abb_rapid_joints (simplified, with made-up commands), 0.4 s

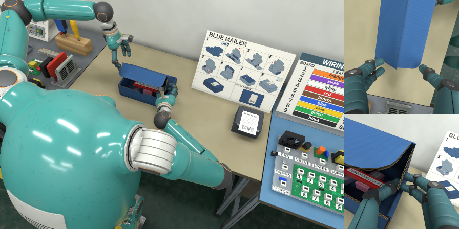R joints 27 44 -49 128 -28 -56 140, 484 -108 906, 94 27 -22, 33 -88 34, 0, tips 0 -9 144, 12 12 144, -12 3 143. L joints 99 60 -74 106 99 -77 76, 464 106 1011, 8 -18 -98, -99 -14 -6, 74, tips 0 46 145, 12 -45 147, -12 -45 146. Torso joints 472. Base. Camera -243 -363 1734, 57 17 -80, 36 -93 5
T_ROB_R: MoveAbsJ [27.1,44.3,-49.5,127.6,-28.5,-56.0,140.5], v10, fine, tool0;
T_ROB_R: g_MoveTo 0.0;
T_ROB_R: Set_thumb [0.0,-8.8,144.4];
T_ROB_R: Set_index [11.5,12.0,144.1];
T_ROB_R: Set_middle [-11.5,3.4,143.2];
T_ROB_L: MoveAbsJ [99.1,60.2,-74.5,106.4,99.4,-77.5,75.6], v10, fine, tool0;
T_ROB_L: g_MoveTo 73.8;
T_ROB_L: Set_thumb [0.0,46.2,145.4];
T_ROB_L: Set_index [11.5,-44.6,146.7];
T_ROB_L: Set_middle [-11.5,-45.0,146.5];
Set_torso [472.5];
Set_base [0.0,0.0,0.0];

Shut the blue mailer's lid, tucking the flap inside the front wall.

T_ROB_R: MoveAbsJ [27.8,44.6,-50.0,127.6,-27.7,-55.9,139.6], v10, fine, tool0;
T_ROB_R: Set_thumb [0.0,4.1,138.0];
T_ROB_R: Set_index [11.5,-12.0,132.2];
T_ROB_R: Set_middle [-11.5,0.4,142.2];
T_ROB_L: MoveAbsJ [107.1,38.6,-78.0,78.2,109.1,-93.7,64.4], v300, fine, tool0;
T_ROB_L: g_MoveTo 74.4;
T_ROB_L: Set_thumb [0.0,45.9,145.4];
T_ROB_L: Set_index [11.5,-44.6,146.6];
T_ROB_L: Set_middle [-11.5,-45.3,146.5];
Set_torso [471.6];
Set_base [-0.1,0.0,0.0];
